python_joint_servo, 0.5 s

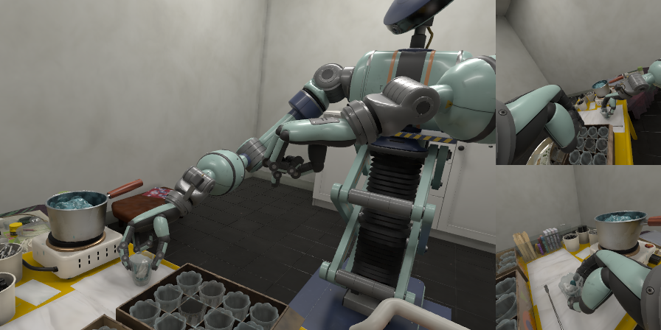R joints 29 33 -25 75 15 -42 86, 705 -347 543, 50 43 -75, 65 -76 0, 30, tips 16 23 124, 23 70 125, 6 65 125, -11 44 55. L joints 88 18 -93 74 103 -29 -7, 648 -95 762, 7 -37 -93, -53 77 -34, 0, tips 21 -44 80, 17 -48 125, 6 -43 74, -10 -40 66. Torso joints 156. Camera 1086 119 896, -83 -51 -22, -54 84 8
right.servo_j([0.503, 0.571, -0.438, 1.302, 0.270, -0.729, 1.500])
right.gripper.move(0.030)
right.move_thumb(0.016, 0.023, 0.124)
right.move_index(0.023, 0.070, 0.125)
right.move_middle(0.006, 0.065, 0.125)
right.move_ring(-0.011, 0.044, 0.055)
left.servo_j([1.536, 0.317, -1.616, 1.286, 1.793, -0.510, -0.128])
left.gripper.move(0.000)
left.move_thumb(0.021, -0.044, 0.080)
left.move_index(0.017, -0.048, 0.125)
left.move_middle(0.006, -0.043, 0.074)
left.move_ring(-0.010, -0.040, 0.066)
torso.move(0.156)

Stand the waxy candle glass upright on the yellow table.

right.servo_j([0.503, 0.564, -0.440, 1.284, 0.258, -0.715, 1.497])
right.gripper.move(0.015)
right.move_thumb(0.017, 0.032, 0.122)
right.move_index(0.022, 0.064, 0.124)
right.move_middle(0.006, 0.063, 0.125)
left.move_thumb(0.021, -0.044, 0.081)
left.move_index(0.017, -0.048, 0.124)
left.move_middle(0.006, -0.043, 0.075)
